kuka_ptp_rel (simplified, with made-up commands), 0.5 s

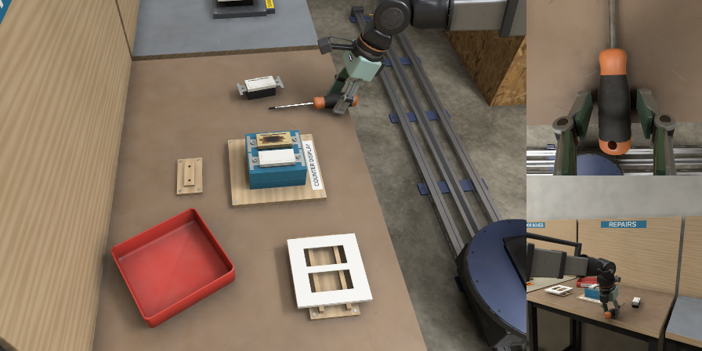R joints 18 80 74 70 8 -61 -21, 695 -188 19, 35 1 -94, 0 -100 0, 47. Torso joints 701. Base. Camera 944 572 700, -7 -63 -77, -99 11 0

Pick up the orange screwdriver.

PTP_REL {A1 2.84, A2 -8.51, A3 -25.4, A4 -25.3, A5 34.06, A6 26.99, A7 -31.92}
